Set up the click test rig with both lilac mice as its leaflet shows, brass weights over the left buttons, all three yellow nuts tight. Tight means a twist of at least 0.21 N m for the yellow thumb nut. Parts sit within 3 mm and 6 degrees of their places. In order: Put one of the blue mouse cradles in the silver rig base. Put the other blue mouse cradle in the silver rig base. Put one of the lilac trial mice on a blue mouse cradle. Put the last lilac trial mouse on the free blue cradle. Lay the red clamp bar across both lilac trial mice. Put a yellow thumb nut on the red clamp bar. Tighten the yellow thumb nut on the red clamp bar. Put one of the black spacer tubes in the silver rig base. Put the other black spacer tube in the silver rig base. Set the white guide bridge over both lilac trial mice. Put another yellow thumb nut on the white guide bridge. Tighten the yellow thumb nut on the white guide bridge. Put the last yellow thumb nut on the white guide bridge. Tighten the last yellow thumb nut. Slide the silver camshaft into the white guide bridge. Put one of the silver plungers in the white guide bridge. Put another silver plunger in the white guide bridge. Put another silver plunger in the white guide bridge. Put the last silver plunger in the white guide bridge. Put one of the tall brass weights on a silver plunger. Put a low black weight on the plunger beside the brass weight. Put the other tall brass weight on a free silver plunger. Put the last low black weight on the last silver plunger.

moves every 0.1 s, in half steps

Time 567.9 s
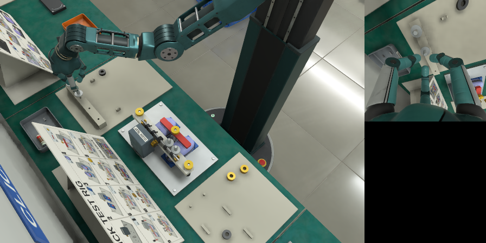C560 R410735419500600500598500480023t500480652i517510652m483510652e492687422

R500540500
R500540500
R500534500
R500524500
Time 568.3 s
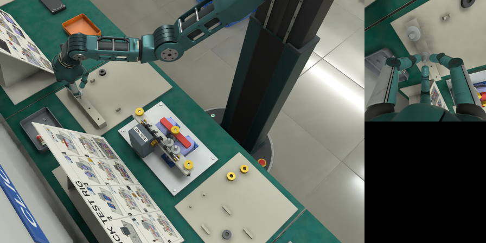C560 R410744419501600500598499479022t500481652i517510652m483510653e492687422

R500514500
hold
R500502500
R500502500
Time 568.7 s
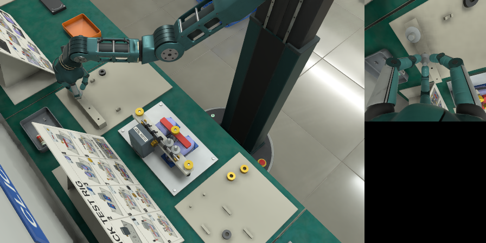C560 R410746419500600500598500479022t500481652i517510652m483510653e493687422

hold
hold
Rt500502500i498499500m502499500
Rt500504500i496498500m504497500
Ri496498500
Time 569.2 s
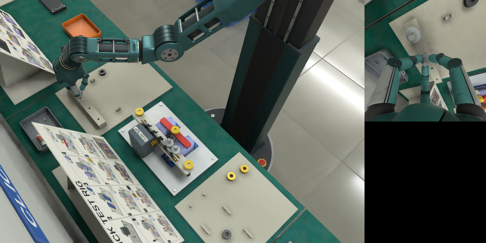C560 R410746419500600500598500479017t500484652i515509653m485508653e493687422

Rt500504501i496497500m505497500
Rt500504501i496497500m505497500
Rt500505500i495497500m505497500
Rt500502499i499499499m501499499
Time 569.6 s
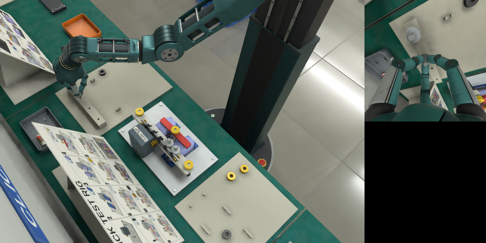C560 R410746419500600500598500479009t500487653i511507653m489506654e493687422

Rt500505497i493496496m507496496
Rt500510494i487493491m513492491
Rt500513493i483490489m517490489
Ri484491490
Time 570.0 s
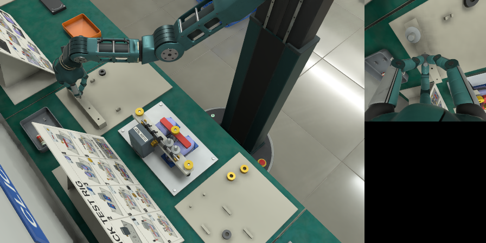C560 R410746419500600500598500479006t500489652i510506652m490506652e493687422

R500496500
R500492500
R500484500
R502476499
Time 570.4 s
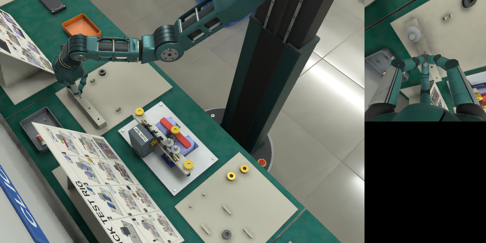C560 R410743419500600500598500479006t500489652i510506652m490506652e493687422

R502468499
R500464500
R500466500
R500474500
